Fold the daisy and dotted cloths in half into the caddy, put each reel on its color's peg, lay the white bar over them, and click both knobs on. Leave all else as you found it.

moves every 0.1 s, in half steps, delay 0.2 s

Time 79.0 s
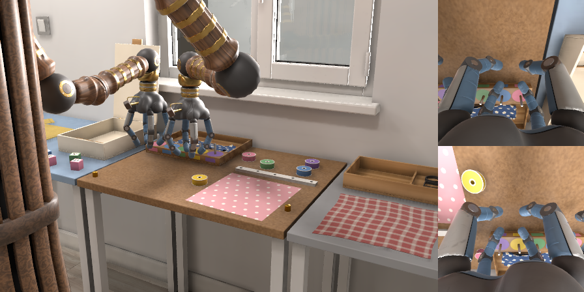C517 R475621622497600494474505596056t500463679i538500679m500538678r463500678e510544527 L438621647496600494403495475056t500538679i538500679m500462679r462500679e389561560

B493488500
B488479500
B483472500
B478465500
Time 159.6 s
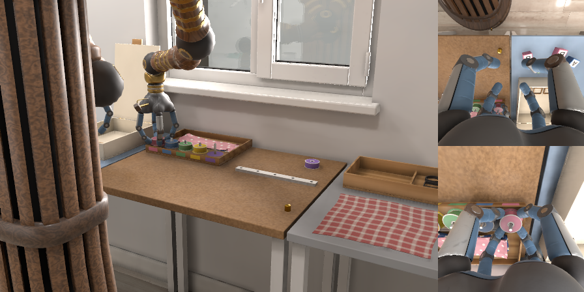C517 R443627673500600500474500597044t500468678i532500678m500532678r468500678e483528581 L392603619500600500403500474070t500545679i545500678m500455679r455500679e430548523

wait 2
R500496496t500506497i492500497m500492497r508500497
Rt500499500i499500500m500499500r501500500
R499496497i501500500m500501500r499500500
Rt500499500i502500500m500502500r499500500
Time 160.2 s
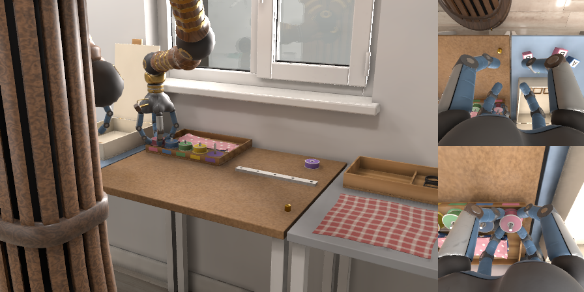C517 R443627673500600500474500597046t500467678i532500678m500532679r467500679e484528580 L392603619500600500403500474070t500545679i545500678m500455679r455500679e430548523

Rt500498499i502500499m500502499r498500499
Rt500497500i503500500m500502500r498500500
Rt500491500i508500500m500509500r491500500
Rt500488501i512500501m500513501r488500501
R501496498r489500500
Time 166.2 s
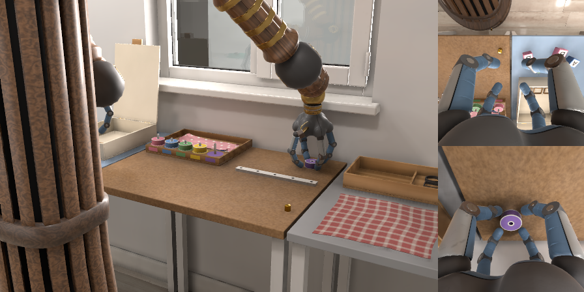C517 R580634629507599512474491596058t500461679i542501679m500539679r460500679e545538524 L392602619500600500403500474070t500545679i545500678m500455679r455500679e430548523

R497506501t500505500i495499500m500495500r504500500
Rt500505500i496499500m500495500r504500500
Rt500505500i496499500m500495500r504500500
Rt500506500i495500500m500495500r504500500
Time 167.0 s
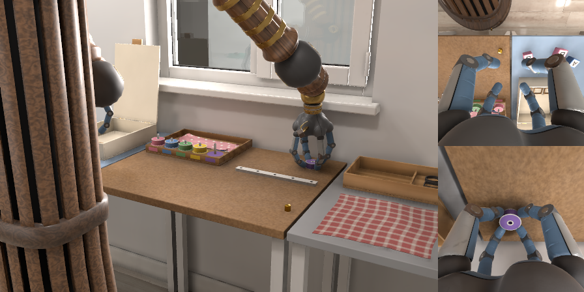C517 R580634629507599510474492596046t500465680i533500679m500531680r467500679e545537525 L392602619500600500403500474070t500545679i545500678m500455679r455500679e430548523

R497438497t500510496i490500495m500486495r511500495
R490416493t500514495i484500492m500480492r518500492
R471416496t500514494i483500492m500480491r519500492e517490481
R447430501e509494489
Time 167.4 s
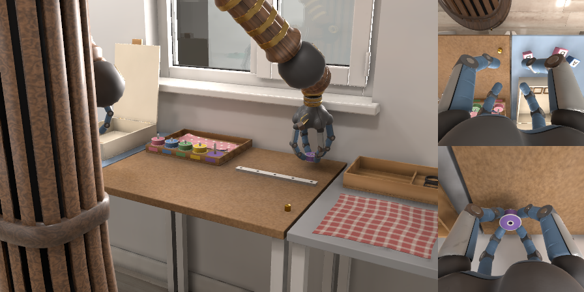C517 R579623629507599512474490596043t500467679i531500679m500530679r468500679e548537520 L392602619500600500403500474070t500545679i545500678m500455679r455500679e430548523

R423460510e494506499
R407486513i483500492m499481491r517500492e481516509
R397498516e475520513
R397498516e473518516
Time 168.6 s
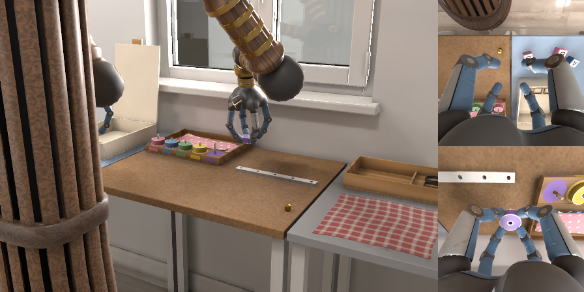C517 R521614638507599512474490596043t500467679i531500678m501529679r469500678e534546527 L392602619500600500403500474070t500545679i545500678m500455679r455500679e430548523

R407498513e470506533
R418498512e472504529
R444500508e480502520
R468502503501500503500e489502510
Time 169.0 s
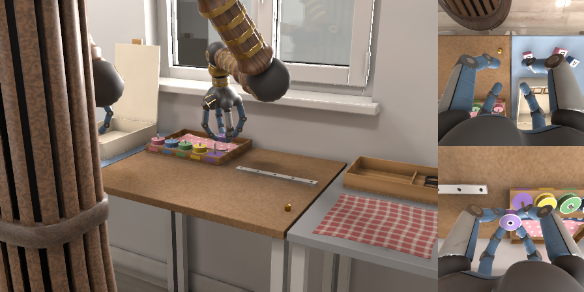C517 R501613641507599512474491596043t500467679i531500678m501529679r469500678e527548534 L392602619500600500403500474070t500545679i545500678m500455679r455500679e430548523

R487502501
R491500500
hold
R496498500
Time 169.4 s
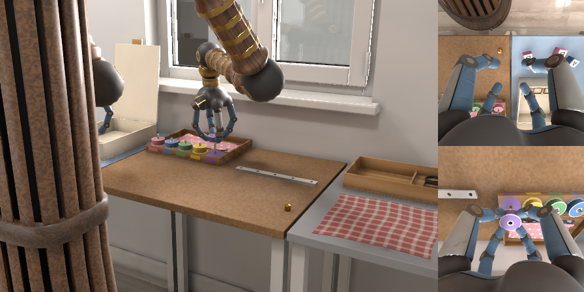C517 R497614642506599512474490596043t500467679i531500678m501529679r469500678e526548535 L392602619500600500403500474070t500545679i545500678m500455679r455500679e430548523

Ri483501492m498481491
hold
R499500497501500498500
hold
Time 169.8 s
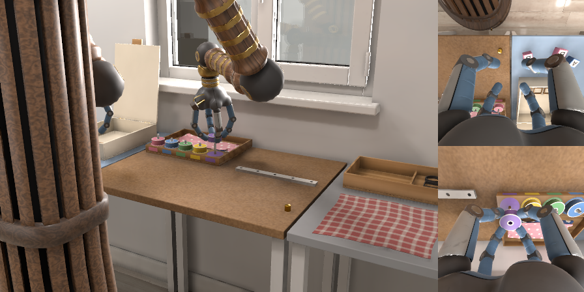C517 R496614642506599512474490596043t500467679i531500678m500529679r469500679e526548535 L392602619500600500403500474070t500545679i545500678m500455679r455500679e430548523

hold
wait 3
R500498500
hold
hold
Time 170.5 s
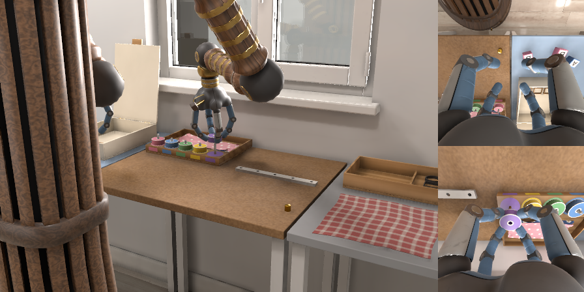C517 R496614642507599512474490596043t500467679i531500678m500529679r469500679e526548535 L392602619500600500403500474070t500545679i545500678m500455679r455500679e430548523

hold
R499500497
hold
R497504497
R497506497
R499508497
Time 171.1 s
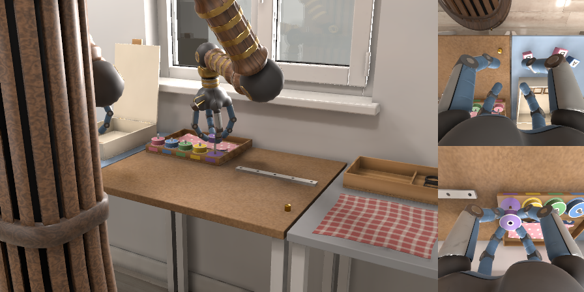C517 R496615642507599512474490596043t500467679i531500678m500529679r469500679e525548535 L392602619500600500403500474070t500545679i545500678m500455679r455500679e430548523

R500510500
R498510499
R498508499
R498510499
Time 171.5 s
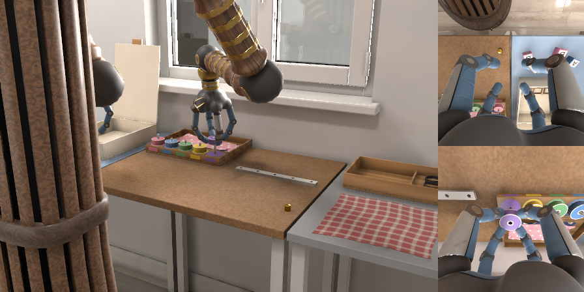C517 R496617642507599512474490596043t500467679i531500678m500529679r469500679e525549535 L392602619500600500403500474070t500545679i545500678m500455679r455500679e430548523

R498510499
R498510499
R499508497
R499508497
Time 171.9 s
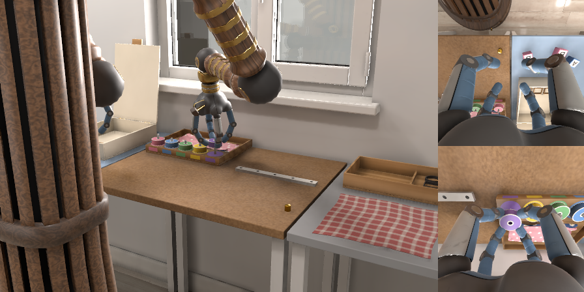C517 R496619642507599512474490596043t500467679i531500678m500529679r469500679e524549534 L392602619500600500403500474070t500545679i545500678m500455679r455500679e430548523

R498510499
R498510499
R498508499
R498508499
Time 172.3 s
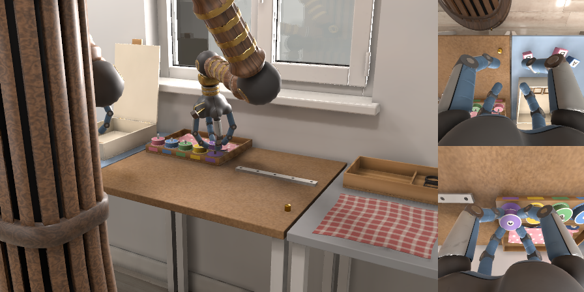C517 R496622642507599512474490596043t500467679i531500678m500529679r469500679e523550534 L392602619500600500403500474070t500545679i545500678m500455679r455500679e430548523

R498510499
R498510499
R499508497
R499508497
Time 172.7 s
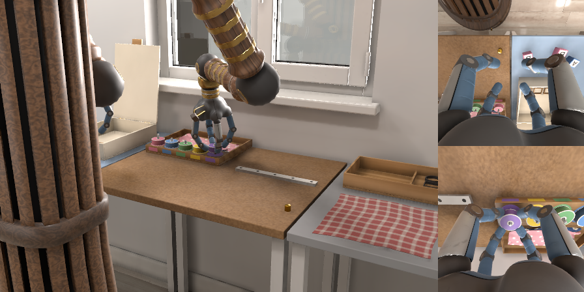C517 R496624642507599512474490596043t500467679i531500678m500529679r469500679e523550534 L392602619500600500403500474070t500545679i545500678m500455679r455500679e430548523

R498508499
R498504499
R498500499
hold
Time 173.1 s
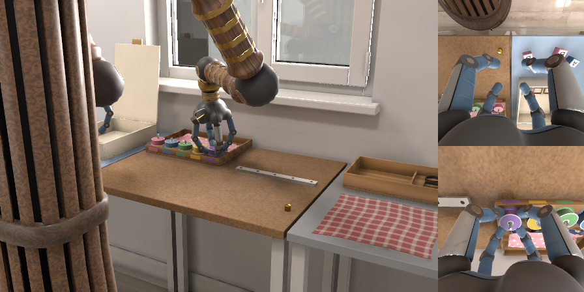C517 R496626642507599512474490596043t500467679i531500678m500529679r469500679e522551534 L392602619500600500403500474070t500545679i545500678m500455679r455500679e430548523

hold
R498498499t500506497i491500496m499490496r509501496
R498496499t500499500i499500500m500499500r501500500
Ri501500500m500501500r499500500
Rt500499500i502500500m500502500r499500500
Rt500498499i502500499m500502499r498500499
Rt500497500i503500500m500502500r498500500
Rt500492500i508500500m500510500r492500500
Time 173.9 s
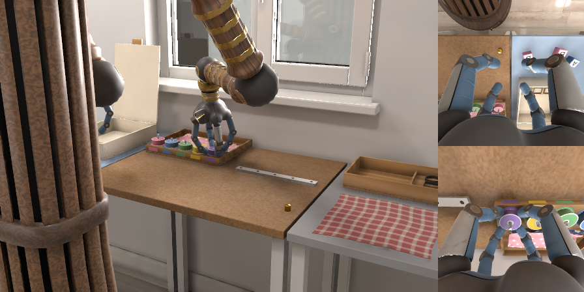C517 R496626642507599512474490596047t500465680i533500679m500532679r466500679e522551534 L392602619500600500403500474070t500545679i545500678m500455679r455500679e430548523

Rt500488500i513500500m500515500r487500500
Rt500491500m500514500
Ri508500500
hold
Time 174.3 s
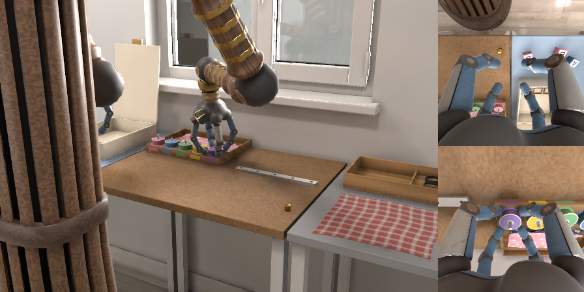C517 R496626642507599512474490596071t500453679i544500678m500544679r456500679e522551534 L392602619500600500403500474070t500545679i545500678m500455679r455500679e430548523

R498496499t500504500i498500501m500496500r503500501
R498482499t500506499i491500500m500494499r509500500
R502464496t500506499i490500500r510500500e515490506
R515446487497500501500t500506500i495500500m500494500r506500500e525486498
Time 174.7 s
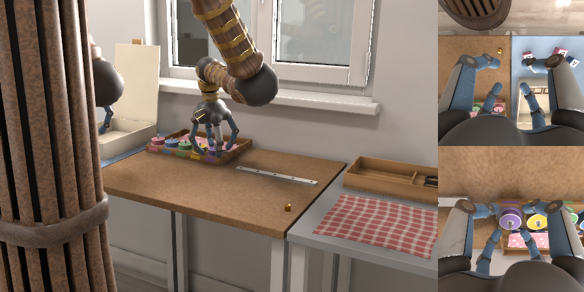C517 R496625642507599512474490596072t500455679i546500679m500546679r454500679e523551534 L392602619500600500403500474070t500545679i545500678m500455679r455500679e430548523

R530440476i496500500r504500500e528490486
R550456461497500503500t500504500m500496500e528496466
R569480448494502504500t500502499i495500499m500496499r505500499e529502454
R579494441492502503500t500507497i488500496m500490496r511500496e528502447
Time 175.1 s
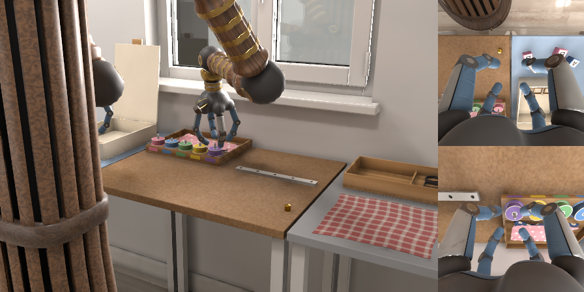C517 R503614637506599511474491596058t500462679i538500679m500539679r463500679e528549529 L392603619500600500403500474070t500545679i545500678m500455679r455500679e430548523

R580500439492500503500t500501500i500499500m500499500r499500500e525502448
R577500440492500503500t500499501i503500501m500501501e525498448
R577500440492500503500r494500502e524496451
R579498441493500501500e523494453
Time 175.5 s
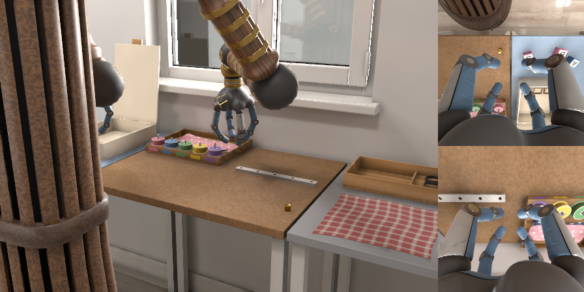C517 R518613625503600507475494597049t500466678i532500677m500534677r468500677e534550516 L392602619500600500403500474070t500545679i545500678m500455679r455500679e430548523

R578500443493502501500e522494455
R575512444492502503500e520494459
R567526447e514494463
R550546461495500502500
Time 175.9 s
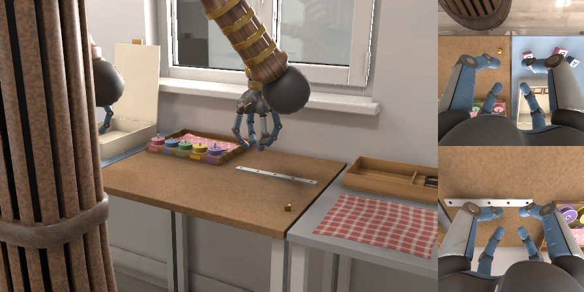C517 R535614612501600503476498597054t500463679i537500679m500536679r464500679e538549505 L392602619500600500403500474070t500545679i545500678m500455679r455500679e430548523

R530560476
R509550489
R502528496
R497512501
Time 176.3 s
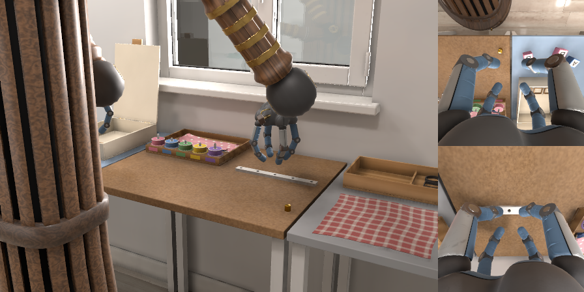C517 R545625605499600500476500597054t500463679i537500679m500536679r464500679e537550501 L392602619500600500403500474070t500545679i545500678m500455679r455500679e430548523

R496506500
R496502498
R499500497
R498500499
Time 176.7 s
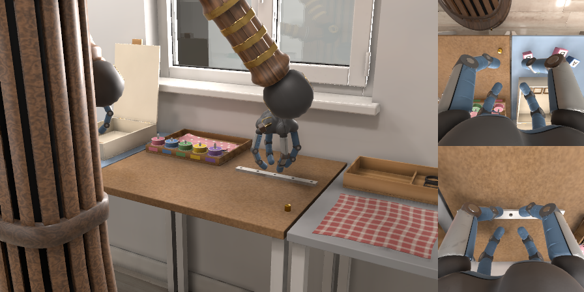C517 R545628605500600500476500597054t500463679i537500679m500536679r464500679e536551501 L392602619500600500403500474070t500545679i545500678m500455679r455500679e430548523

hold
hold
hold
R498506499
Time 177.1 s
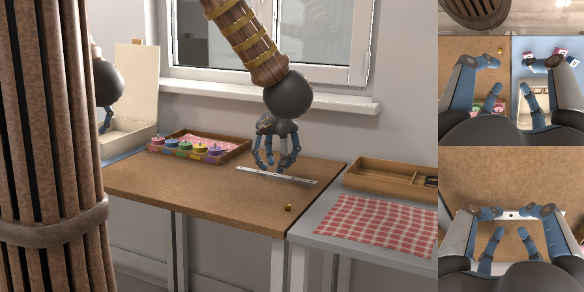C517 R545628605500600500476500597054t500463679i537500679m500536679r464500679e536551501 L392602619500600500403500474070t500545679i545500678m500455679r455500679e430548523

R496514498
R496520498
R498522499
R498520499
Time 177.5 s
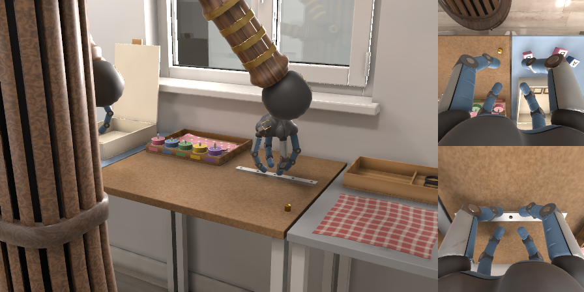C517 R545631605500600500476500597054t500463679i537500679m500536679r464500679e536551501 L392602619500600500403500474070t500545679i545500678m500455679r455500679e430548523

R498514499
R498508499
hold
hold
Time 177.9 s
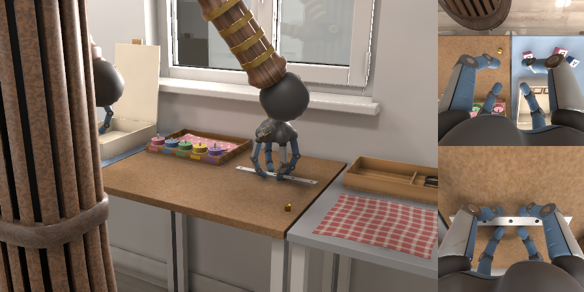C517 R545635605500600500476500597054t500463679i537500679m500536679r464500679e535552502 L392602619500600500403500474070t500545679i545500678m500455679r455500679e430548523

hold
Rt500505500i495500500m500495500r505500500
hold
Rt500505500i495500500r505500500
Rt500505500i495500500m500495500r505500500
Rt500505500i495500500m500495500r505500500
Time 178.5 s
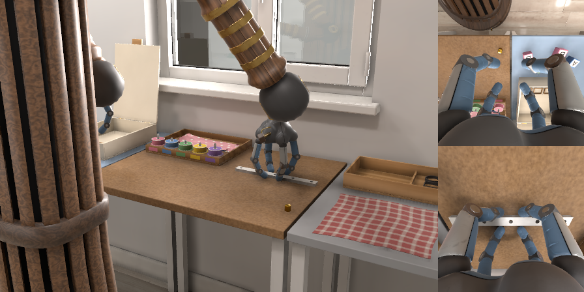C517 R545635605500600500476500597046t500468679i533500679m500533679r467500679e534552502 L392602619500600500403500474070t500545679i545500678m500455679r455500679e430548523

Rt500505500i495500500m500495500r505500500
Rt500499500i495500500m500495500r506500500
Rt500503499i496500498m500496498r505500498
Rt500507496i491500495m500491495r510500494
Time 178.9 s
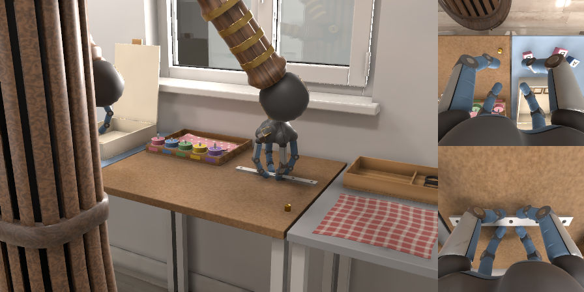C517 R545635605500600500476500597038t500472679i529500679m500529679r471500680e535552502 L392602619500600500403500474070t500545679i545500678m500455679r455500679e430548523

Rt500511495i486501493m501487493r514499492
Rt500510495
Ri490503495m503490495r510496496
Rt500504498i497504499m504497499r503495499
